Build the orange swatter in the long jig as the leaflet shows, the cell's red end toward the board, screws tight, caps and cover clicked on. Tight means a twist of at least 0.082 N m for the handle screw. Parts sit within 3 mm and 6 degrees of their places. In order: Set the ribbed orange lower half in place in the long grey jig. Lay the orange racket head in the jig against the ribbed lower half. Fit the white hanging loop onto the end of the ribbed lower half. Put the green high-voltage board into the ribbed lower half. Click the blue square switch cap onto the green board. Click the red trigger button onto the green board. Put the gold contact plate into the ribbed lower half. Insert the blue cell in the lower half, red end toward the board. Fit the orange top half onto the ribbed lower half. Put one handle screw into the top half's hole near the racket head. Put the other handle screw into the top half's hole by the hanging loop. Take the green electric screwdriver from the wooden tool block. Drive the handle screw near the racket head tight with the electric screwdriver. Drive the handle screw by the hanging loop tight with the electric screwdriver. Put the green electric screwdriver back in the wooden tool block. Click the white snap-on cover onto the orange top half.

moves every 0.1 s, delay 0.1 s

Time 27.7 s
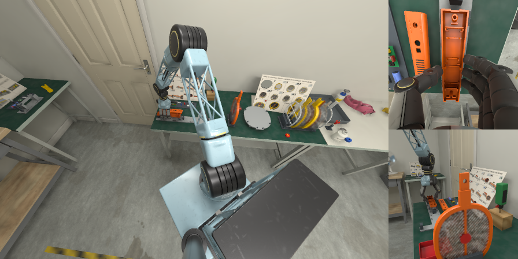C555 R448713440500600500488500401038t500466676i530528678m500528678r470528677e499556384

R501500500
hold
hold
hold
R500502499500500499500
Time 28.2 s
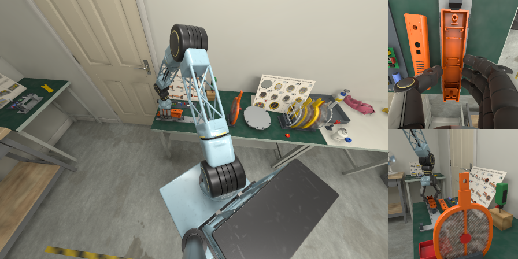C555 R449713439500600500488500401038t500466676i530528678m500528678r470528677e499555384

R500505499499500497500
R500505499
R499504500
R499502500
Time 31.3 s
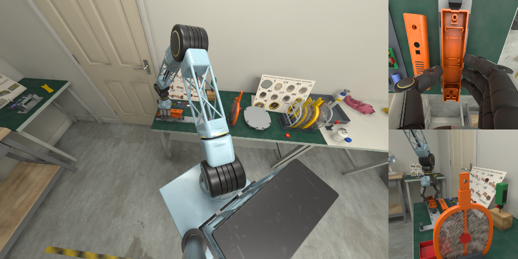C555 R449713439499600499489499401038t500466676i530528678m500528678r470528678e500556384

hold
R499502499500500498500
R499504499500500497500
R499505500500500497500
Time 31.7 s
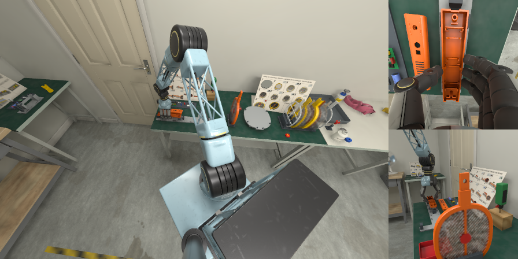C555 R449713439501600499489499401038t500466676i530528678m500528678r470528678e499556384

R500503501
R499502500
R497502500
R497502500
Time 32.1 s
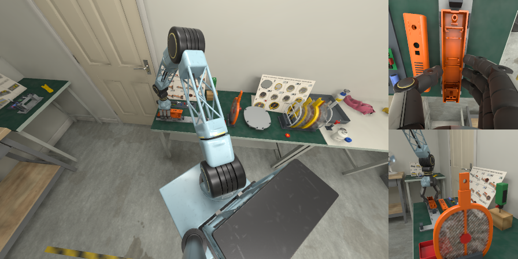C555 R448715440503600499489500401038t500466676i530528678m500528678r470528677e497557385

R498502500500500500500t500520494i500487495
R500503500500500501500
R501505500500500501500
R501505499500500501500
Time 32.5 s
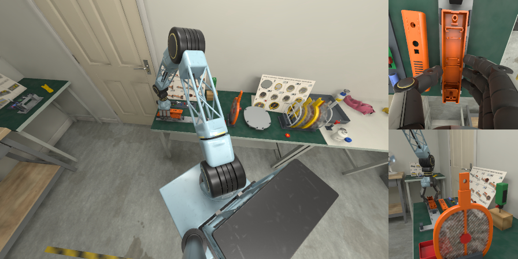C555 R448715440501600500488500401038t500466676i530528678m500528678r470528677e497558385

R502507499
R502507500500500500500
hold
hold
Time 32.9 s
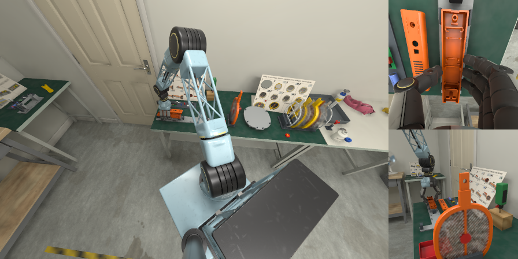C555 R448715440499600500488500401038t500466675i530528677m500528677r470528677e498558386

R501502500
R500498500
R500494500
R500491500
hold
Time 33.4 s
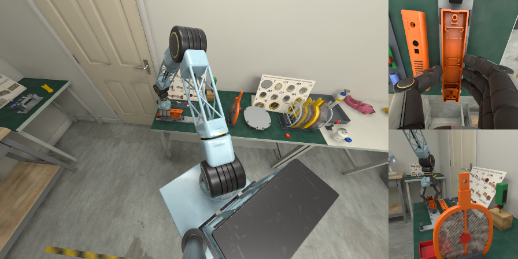C555 R448714439500600500488500401038t500466676i530528677m500528678r470528677e499557385

R500498500
hold
hold
R501490500500507500500
R502482500500516500500e496486488
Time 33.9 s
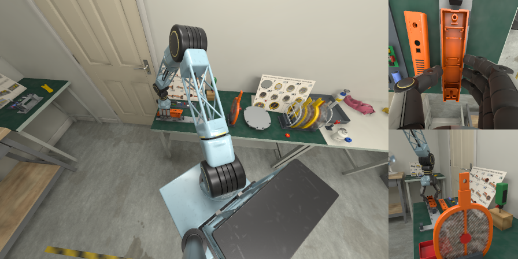C555 R448713440500600500489500401038t500466676i530528677m500528678r470528678e499556384

R503484500500525500500e491487487
R503494499500532500500
R503501500500536500500
R503501500500536500500
